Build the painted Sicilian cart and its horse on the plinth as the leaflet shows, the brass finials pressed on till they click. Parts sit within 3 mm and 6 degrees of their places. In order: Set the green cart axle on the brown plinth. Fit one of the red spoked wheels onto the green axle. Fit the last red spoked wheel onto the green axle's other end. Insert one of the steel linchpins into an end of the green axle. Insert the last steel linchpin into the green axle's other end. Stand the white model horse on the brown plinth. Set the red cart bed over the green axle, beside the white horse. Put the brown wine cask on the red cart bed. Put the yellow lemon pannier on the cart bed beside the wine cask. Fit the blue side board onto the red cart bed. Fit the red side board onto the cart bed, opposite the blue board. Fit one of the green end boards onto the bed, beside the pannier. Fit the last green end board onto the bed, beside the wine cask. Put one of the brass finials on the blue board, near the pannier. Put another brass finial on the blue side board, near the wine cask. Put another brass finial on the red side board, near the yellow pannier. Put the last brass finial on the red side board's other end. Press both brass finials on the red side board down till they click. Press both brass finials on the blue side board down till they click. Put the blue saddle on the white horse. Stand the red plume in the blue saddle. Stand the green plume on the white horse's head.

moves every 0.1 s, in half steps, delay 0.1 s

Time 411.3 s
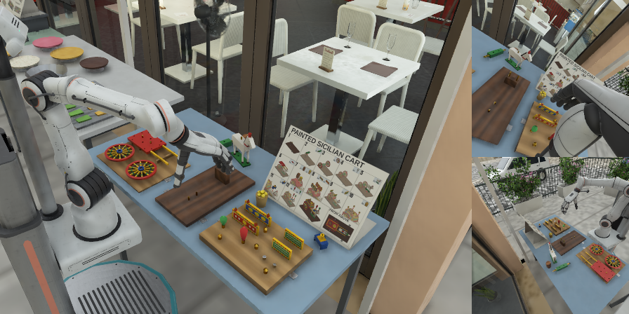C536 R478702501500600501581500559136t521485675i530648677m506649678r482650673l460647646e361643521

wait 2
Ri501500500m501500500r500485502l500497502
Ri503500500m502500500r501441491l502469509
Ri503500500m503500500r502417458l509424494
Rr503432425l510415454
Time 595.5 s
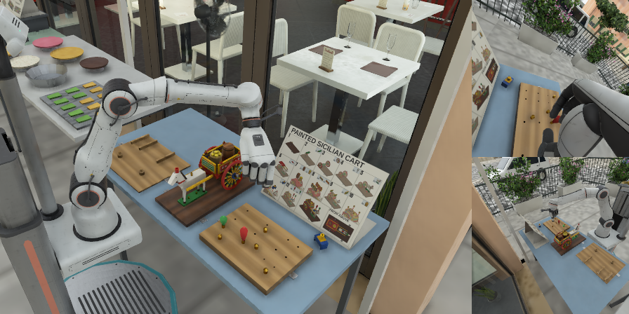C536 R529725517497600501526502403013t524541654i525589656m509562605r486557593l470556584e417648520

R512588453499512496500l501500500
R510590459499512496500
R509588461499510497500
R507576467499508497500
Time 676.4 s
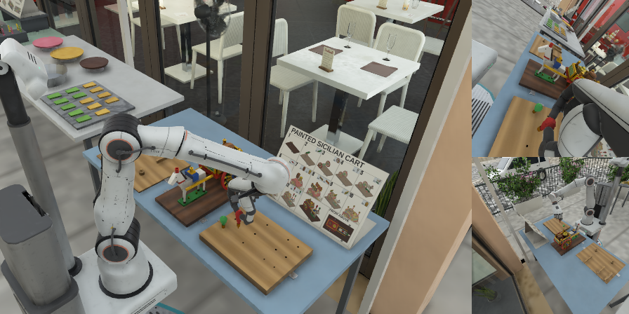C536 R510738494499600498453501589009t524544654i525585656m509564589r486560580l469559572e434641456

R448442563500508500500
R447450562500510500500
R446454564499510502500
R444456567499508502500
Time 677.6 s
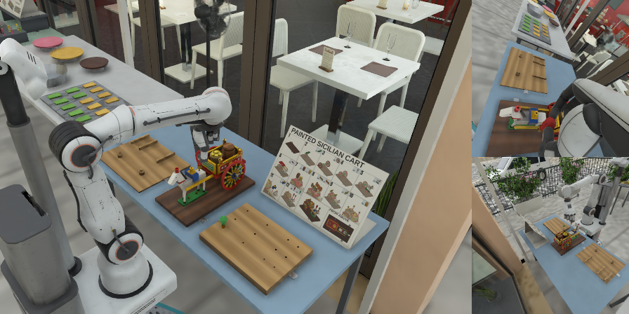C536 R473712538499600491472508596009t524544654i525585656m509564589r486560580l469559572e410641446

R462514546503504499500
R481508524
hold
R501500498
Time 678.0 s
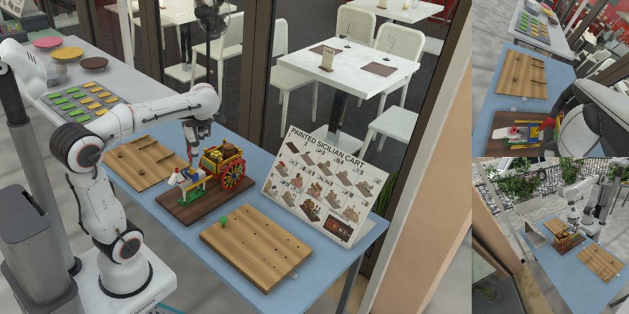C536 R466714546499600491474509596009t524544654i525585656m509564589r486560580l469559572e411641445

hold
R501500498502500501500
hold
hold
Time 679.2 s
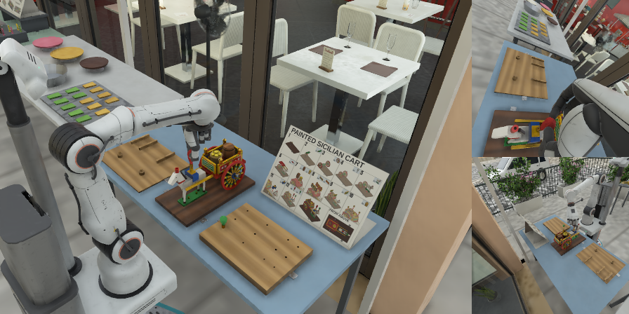C536 R466719546499600492474507596009t524544654i525585656m509564589r486560580l469559572e411641445

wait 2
Rt501507497i501494498r500501499
Rt500502499i500498499r500501500
Rt500499500i500501500r500499500
Rt500499500r500499500
Rt500498500i500502500
Rt500498500i500502500
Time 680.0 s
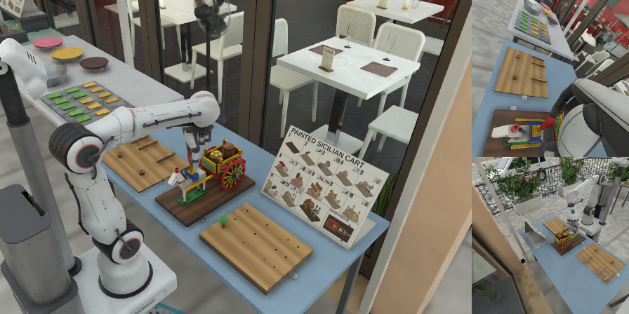C536 R467720546499600492474507596011t524543654i525586656m509564589r486559580l469559572e411641445

Rt500494500i499507500m500499502r500500502l500499502
Rt500494500i499508500m500499508r500499505
Rt500497500m500499508l501497507
Rm500500509r500498509l501498504
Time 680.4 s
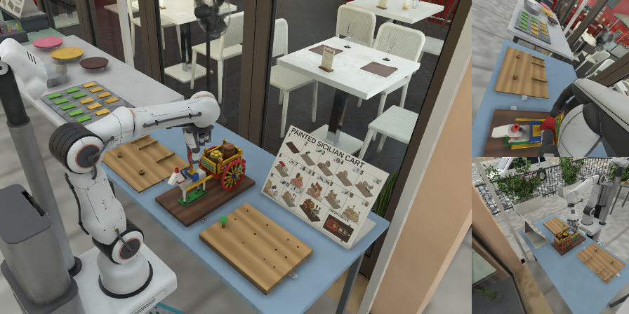C536 R467720546499600492474507596019t524537654i524593656m509563592r486559582l469559574e411641445

R501496498t500501500m499499507l502497505
R501482498m499499506r500499506l501498504
R502462496m500499504r500500503
R509444487r500500503l500500503
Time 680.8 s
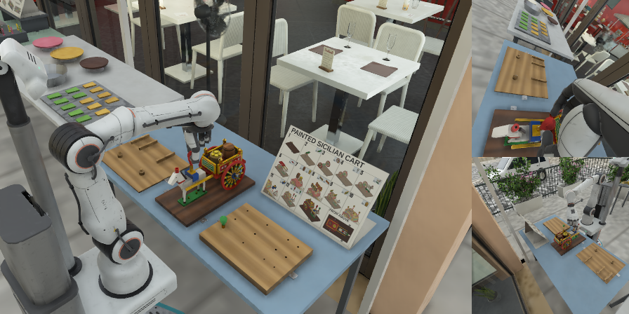C536 R467719546499600492474507596020t524537654i524595656m509562603r486557591l470555580e411641445

R522436471502496501500
R541450445502492501500l500501502
R556472425502490501500
R563488416501490503500
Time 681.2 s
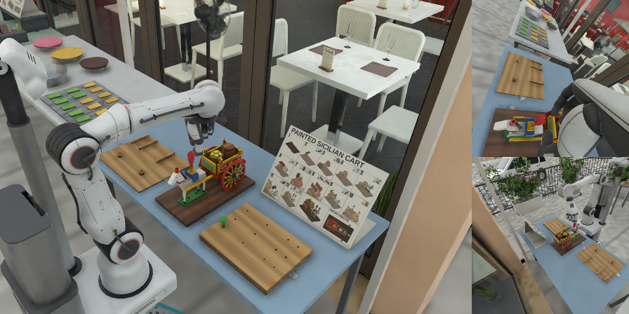C536 R472707540500600494471506596020t524537654i524595656m509562605r486557594l470555583e408641445

R565498412501488503500
R564516414499486502500
R561534419499486502500
R550560436499488502500
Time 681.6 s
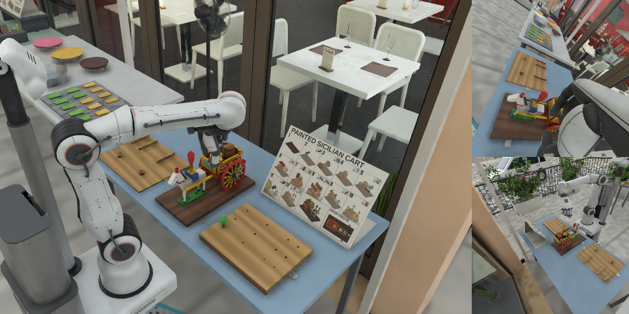C536 R485706521500600498463501593020t524537654i524595656m509562605r486557594l470555584e409641450

R539584448497490501500
R527598462497492501500
R520602472498492499500
R515604476498492499500
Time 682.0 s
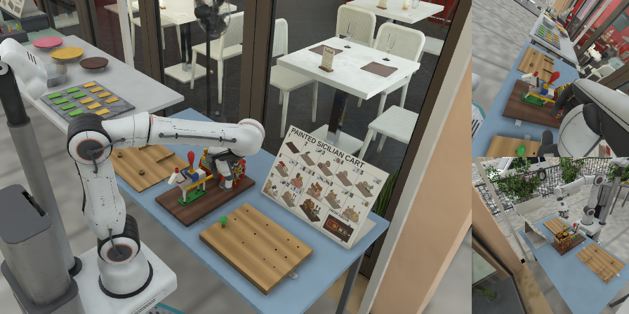C536 R494722510498600500456500590020t524537654i524595656m509562605r486557594l470555584e417640454

R514600478500494500500
R513584480501496498500
R509566482501496498500
R505536491
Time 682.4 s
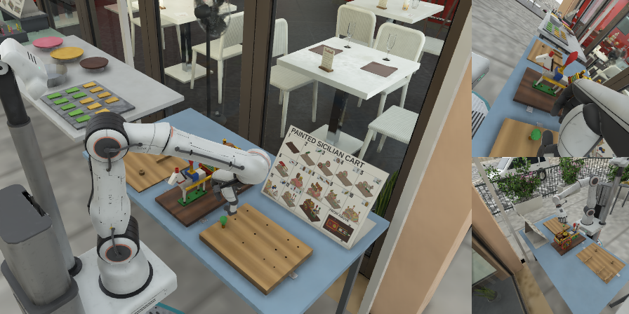C536 R497744506498600500452499587020t524537654i524595656m509562605r486557594l470555584e427640456

hold
R498498499
hold
R498502499
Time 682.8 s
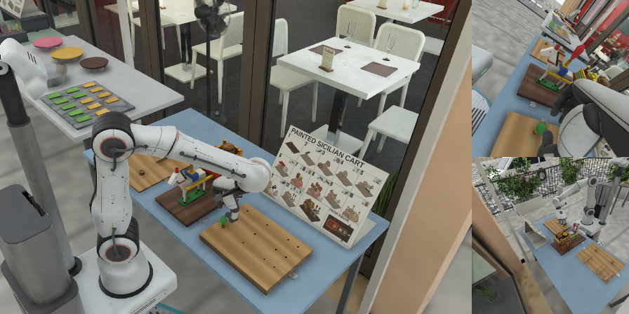C536 R498748505498600500451499587020t524537654i524595656m509562605r486557594l470555584e429641457

R500522500499498497500
R499540497
R499544497501500498500
R501536498
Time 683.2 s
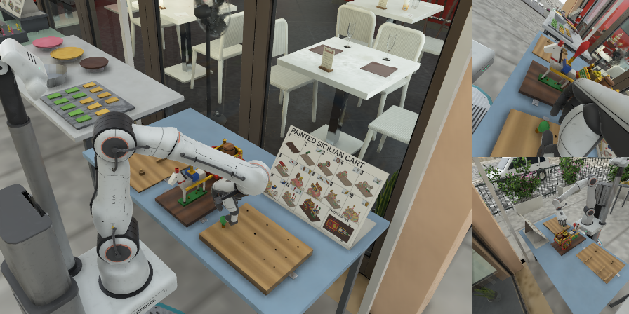C536 R498753504499600499450500586020t524537654i524595656m509562605r486557594l470555584e431641457

R500520500
R500506500
hold
R498498499
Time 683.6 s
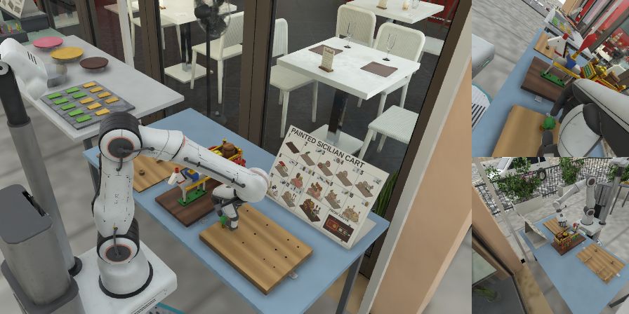C536 R498758504499600500450500587020t524537654i524595656m509562605r486557594l470555584e433641458

hold
Rt500505501i500496501
hold
Ri500495500
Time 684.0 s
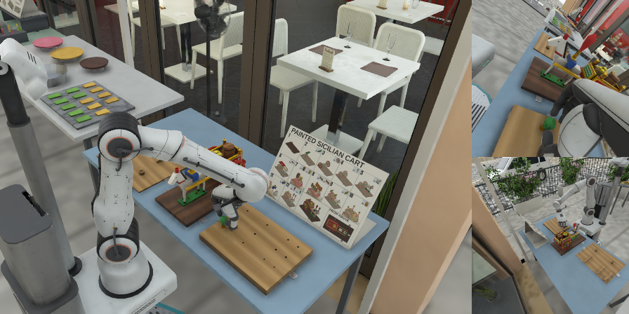C536 R498758504500600500450500587018t524538654i524595656m509562605r486557594l470555584e433641458

Rt500502500i501494500
Rt500502500i501494500
Rt500502500i501495500
Rt500503500
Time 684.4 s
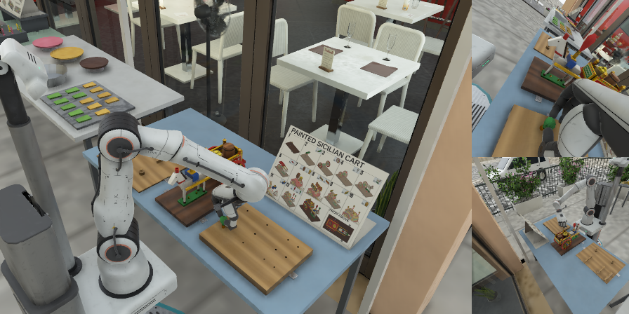C536 R498758504500600500450500587010t524543655i525588657m509562605r486557594l470555584e433641458

Rt500501498i500497498r500500499
Rt501504497i501494497m500500496r500500496l501501497
Rt501507496i502491495l501501496
R500492500m500500495r500500496
R500476500t500509497i501492497m500500495r500500496l501501496
